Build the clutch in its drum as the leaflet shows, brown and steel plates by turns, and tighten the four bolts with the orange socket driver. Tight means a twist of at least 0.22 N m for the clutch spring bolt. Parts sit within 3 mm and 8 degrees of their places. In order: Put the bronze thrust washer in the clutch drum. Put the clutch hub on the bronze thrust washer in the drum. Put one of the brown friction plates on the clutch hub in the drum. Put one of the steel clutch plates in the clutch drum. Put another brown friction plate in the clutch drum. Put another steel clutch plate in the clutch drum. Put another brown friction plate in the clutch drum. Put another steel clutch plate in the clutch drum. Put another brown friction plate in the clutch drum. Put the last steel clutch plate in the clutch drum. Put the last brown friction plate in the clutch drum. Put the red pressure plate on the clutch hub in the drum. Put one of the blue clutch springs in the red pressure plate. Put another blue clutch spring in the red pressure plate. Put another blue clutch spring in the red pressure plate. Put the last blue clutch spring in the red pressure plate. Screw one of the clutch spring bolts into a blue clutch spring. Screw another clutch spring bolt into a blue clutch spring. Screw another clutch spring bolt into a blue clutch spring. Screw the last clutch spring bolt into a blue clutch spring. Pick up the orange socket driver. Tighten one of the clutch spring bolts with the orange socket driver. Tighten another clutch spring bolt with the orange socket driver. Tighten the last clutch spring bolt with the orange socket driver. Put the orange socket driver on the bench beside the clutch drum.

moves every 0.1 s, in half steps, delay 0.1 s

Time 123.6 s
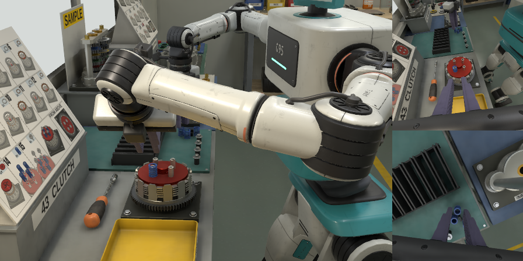C522 R488632582500600500561500579028e537558639 L477592453504571571600500495020e543556377

R500514500
R500506500
hold
R500500500500500500485
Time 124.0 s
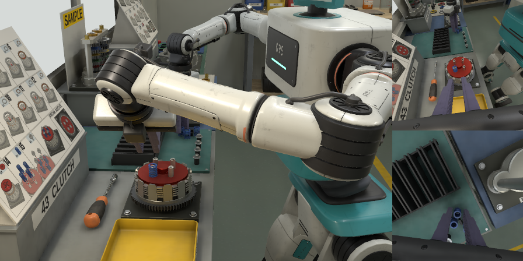C522 R488636582500600500561500579028e536558639 L477592453504571571600500495020e543556377

hold
hold
hold
hold
hold
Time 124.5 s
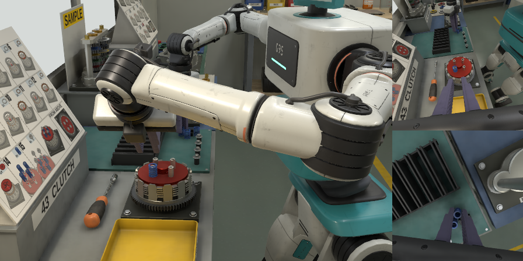C522 R488636582500600500561500579018e536558639 L477592453504571571600500495020e543556377

R500496500
R500474500
R500450494
R498438473500496500500
R494438447502490499500e450470480
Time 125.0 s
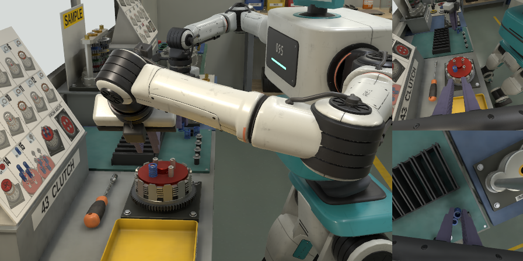C522 R488630582500600500561500579018e537558639 L477592453504571571600500495020e543556377

R491454423502486499500
R489470409500486500500
R490478403499484498500
R490478403497484500500
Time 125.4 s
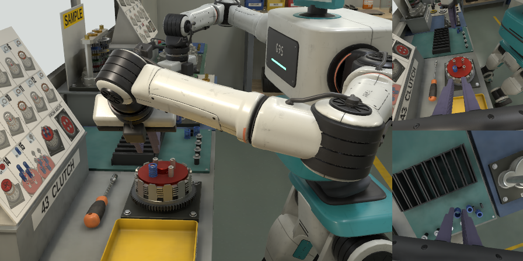C522 R486619566500600501554499584018e522551632 L477592453504571570600500495020e543556377

R488478401497484500500
R490478403497484500500e432468424
R490478403498484501500
R490478403498484501500
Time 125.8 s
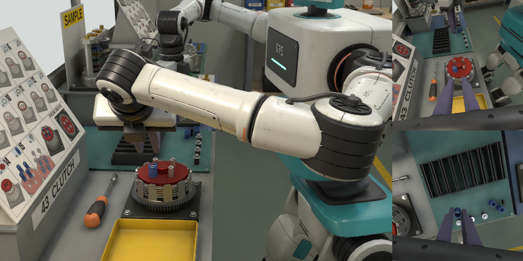C522 R483614544501600500543499590018e504544616 L477592453504571570600500495020e543556377

R490478403499484498500
R487478403499484498500
R487480403498484501500
R490480403498482501500e472482410
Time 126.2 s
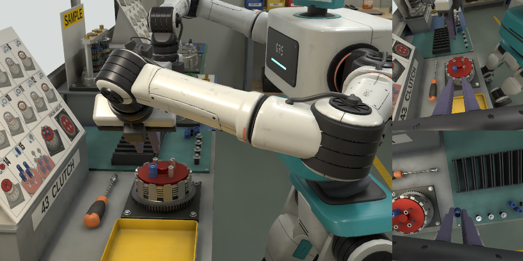C522 R481610523501600501531499595018e492540596 L477592453504571570600500495020e543556377

R490484403498480501500e479482409
R487490403498478501500
R487498408498476501500
R489508420498476501500
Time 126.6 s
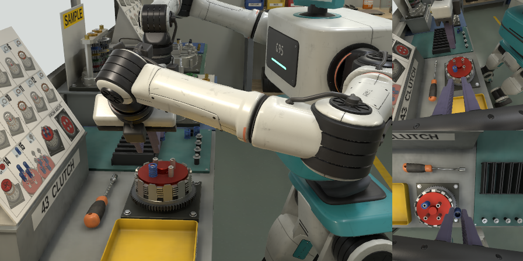C522 R478606501501600501517499599018e487537575 L477592453504571570600500495020e543556377

R494520450497484503500
R497530481
R499522498498498501500
hold
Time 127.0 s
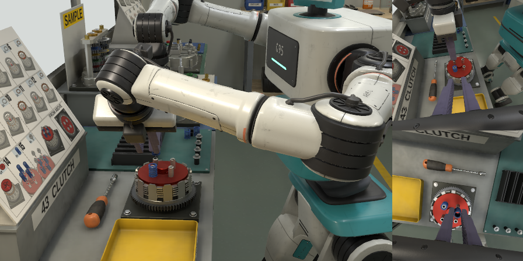C522 R477610489500600500505500600018e485540564 L477592453504571570600500495020e543556377

hold
hold
R498500501
R497504500
R496508501
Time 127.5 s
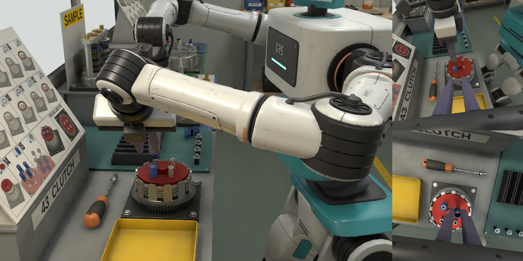C522 R476611490500600500504500600018e485540564 L477592453504571571600500495020e543556377

R497512500
R498512501
R500510500
R500510500
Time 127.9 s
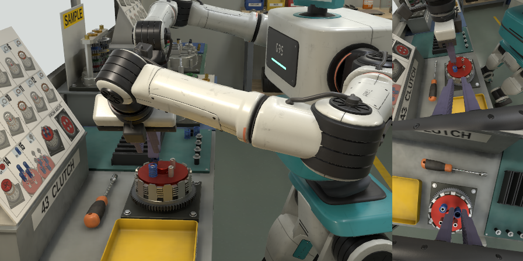C522 R476613490500600500504500600018e485541564 L477592453504571571600500495020e543556377

R500512500
R500512500
R500512500
R500512500
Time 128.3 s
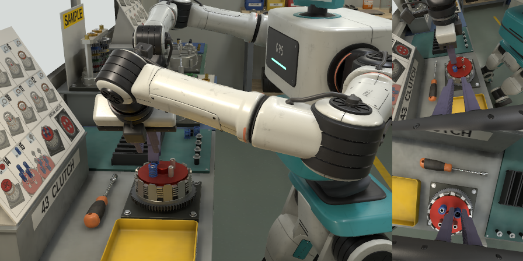C522 R476616490500600500504500600018e484543564 L477592453504571571600500495020e543556377

R500510500
R500506500
hold
hold
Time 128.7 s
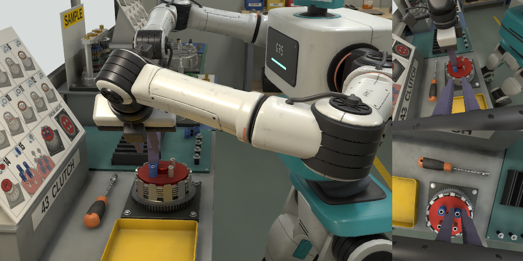C522 R476618490500600500504500600018e484544564 L477592453504571571600500495020e543556377

hold
R500500500500500500510
R500500500500500500506
hold
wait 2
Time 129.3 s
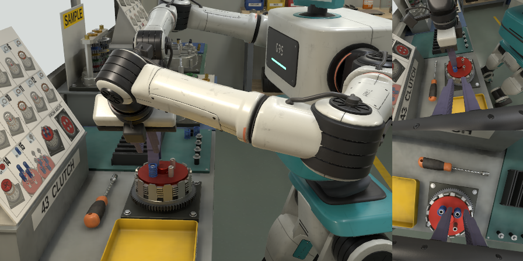C522 R476618490500600500504500600025e484544564 L477592453504571571600500495020e543556377

hold
R501486502500500500503
R502460506
R514454528500498500500
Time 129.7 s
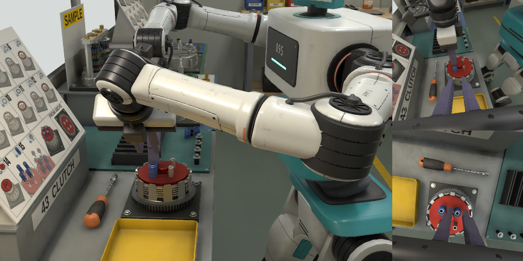C522 R476615490500600500504500600024e484543564 L477592453504571571600500495020e543556377

R531472560500494500500
R539488585500492500500
R537498598502492499500e516494595
R528506600502492499500e523498597
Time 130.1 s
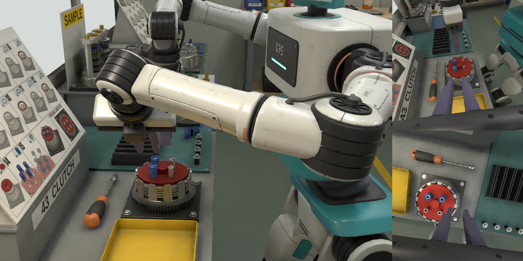C522 R483610504499600500500500600027e486540577 L477592453504571571600500495020e543556377

R521512601502494499500e529508597
R515516603502496499500e536518599
R511518604502496499500e544518597
R511520604502494499500
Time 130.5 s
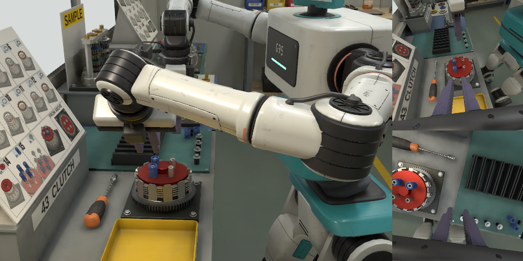C522 R487612526499600499496501600027e493541599 L477592453504571571600500495020e543556377

R510518603502494499500
R510516603503496497500
R511516601502496499500
R511518601502496499500
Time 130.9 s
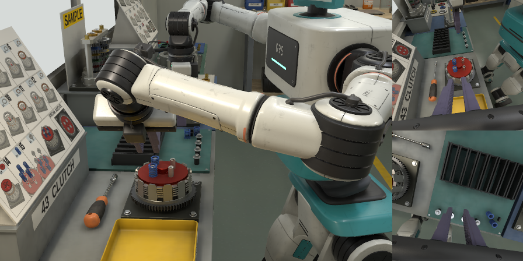C522 R490616549500600499492501600027e507547620 L477592453504571571600500495020e543556377

R510518603502496499500
R509522596503496500500
R510530587503496500500
R506538561
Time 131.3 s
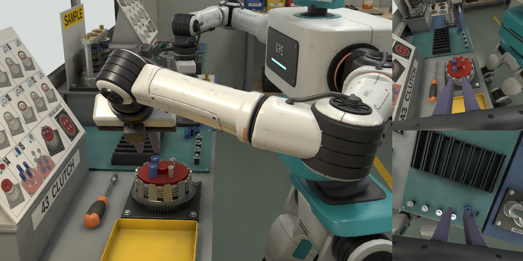C522 R492621571500600499488501599027e527554635 L477592453504571571600500495020e543556377

R502540527
R500532506
hold
R500502500500500500500
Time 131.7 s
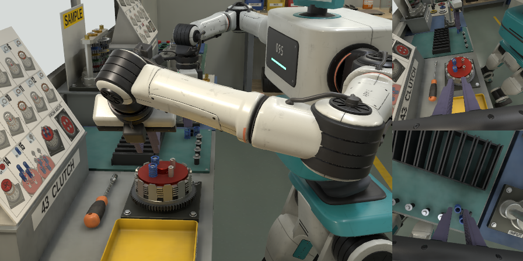C522 R493628576500600500488500599027e535558638 L477592453504571571600500495020e543556377

hold
hold
R500516500
R498532501
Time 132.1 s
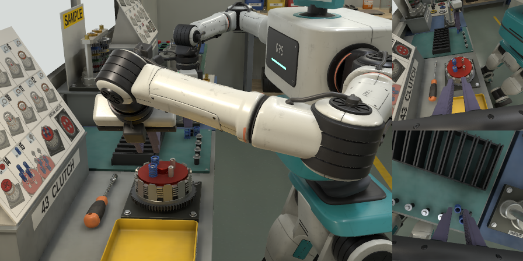C522 R493629576500600500488500599027e535558638 L477592453504571571600500495020e543556377

R498534501
R500526500
R502516499
hold
